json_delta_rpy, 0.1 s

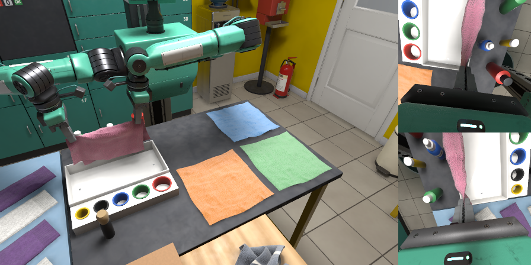R 403 -425 176, -1 15 -99, 100 0 -1, 2. L 402 -210 177, -1 -15 -99, -100 1 0, 2. Base. Camera 1124 -344 667, -70 37 -61, 46 89 1

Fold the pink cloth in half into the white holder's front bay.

{"left": {"grip": 0.00}}
